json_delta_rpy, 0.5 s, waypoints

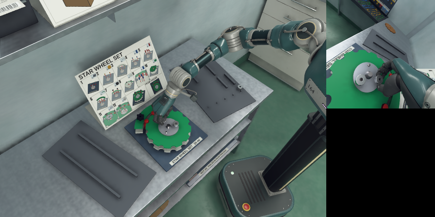R 572 -218 864, 1 -1 -100, 86 50 0, 16, tips 8 31 123, 25 62 125, 6 62 124, -10 42 56, -22 42 51. Base. Camera 719 401 1812, -14 -58 -80, -98 22 1

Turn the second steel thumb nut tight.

{"arm": {"position": {"x": 0.4, "y": 1.1, "z": 0.6}, "rotation": {"roll": -0.1, "pitch": 0.0, "yaw": -0.3}, "grip": 0.22, "thumb": {"thumb_x": -1.7, "thumb_y": -2.7, "thumb_z": -0.8}, "index": {"index_x": 0.2, "index_y": 3.3, "index_z": 0.2}, "middle": {"middle_x": -0.6, "middle_y": 3.6, "middle_z": 0.2}, "ring": {"ring_x": -0.1, "ring_y": -0.7, "ring_z": 0.3}, "little": {"little_x": 0.6, "little_y": -0.7, "little_z": 0.2}}, "base": {"forward": -0.1, "left": 0.0, "turn_left": 0.0}}
